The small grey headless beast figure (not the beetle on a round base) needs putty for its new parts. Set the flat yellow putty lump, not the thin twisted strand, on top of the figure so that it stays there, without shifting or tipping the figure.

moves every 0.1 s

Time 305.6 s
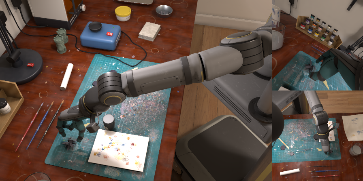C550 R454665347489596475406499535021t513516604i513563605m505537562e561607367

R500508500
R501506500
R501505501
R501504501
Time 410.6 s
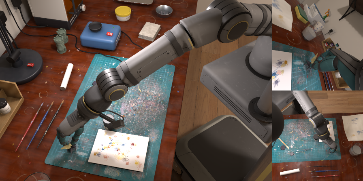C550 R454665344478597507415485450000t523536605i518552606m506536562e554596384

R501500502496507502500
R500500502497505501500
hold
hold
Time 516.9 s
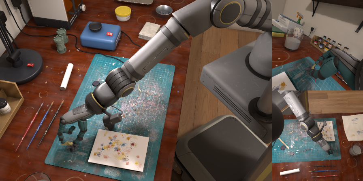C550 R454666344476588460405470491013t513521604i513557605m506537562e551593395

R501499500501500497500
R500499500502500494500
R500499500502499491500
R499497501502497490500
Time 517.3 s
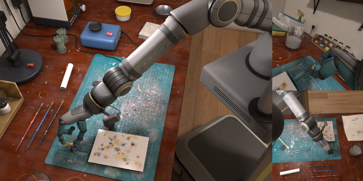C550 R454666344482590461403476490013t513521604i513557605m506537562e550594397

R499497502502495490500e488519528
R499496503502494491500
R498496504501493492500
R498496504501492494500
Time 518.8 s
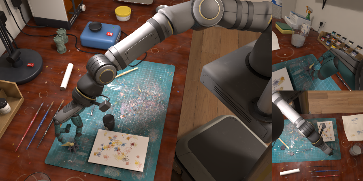C550 R454665345501593463404491474013t513521604i513557605m506537562e545607407

R500497505
R499496506
R499494506
R499492505
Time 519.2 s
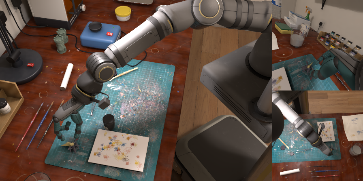C550 R453664346501593463404491474013t513521604i513557605m506537562e545606408

R500490505
R501488504
R502487503
R502488501
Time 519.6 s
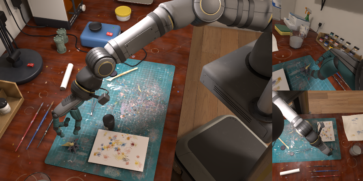C550 R453661347501593463404491474013t513521604i513557605m506537562e546604409

R502490501
R502493500
hold
hold
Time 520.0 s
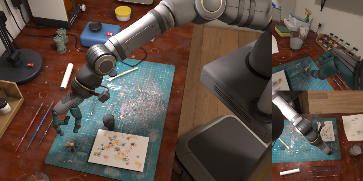C550 R454659347501593463404491474013t513521604i513557605m506537562e546603409

hold
R500499501
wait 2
R502496502t500497500i500503500
R504491502t500492500i500509500
R506484504t500486500i500514500
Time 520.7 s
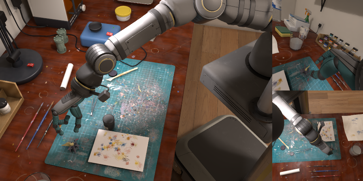C550 R454658347501593463404491474017t513519604i513560605m506537562e546602410

R508479505t500484500i500516500
R511477506t500488500
R512476507i500506500
R512478507
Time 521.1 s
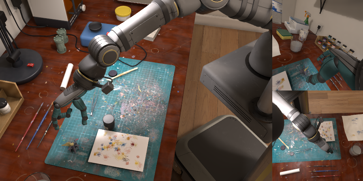C550 R457652349501593463404491474040t513503604i513575605m506537562e548596413

R512481506
R510486505e507488509
R509490505e505492508
R506494504e503496506
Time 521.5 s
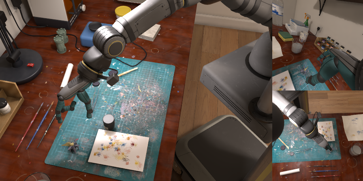C550 R460647350501593463404491474042t513502604i513576606m506537562e551591415

R504495503
hold
hold
hold
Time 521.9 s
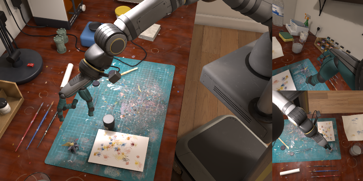C550 R461646351501593463404491474042t513502604i513576606m506537562e551590416

hold
hold
hold
hold
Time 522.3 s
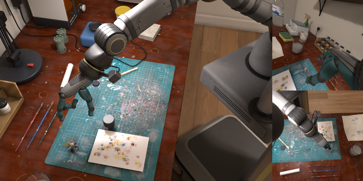C550 R461646351501593463404491474042t513502604i513576606m506537562e551590416

hold
hold
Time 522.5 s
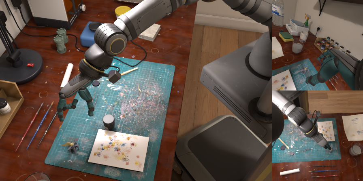C550 R461646351501593463404491474042t513502604i513576606m506537562e551590416

hold
hold
hold
hold
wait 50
done
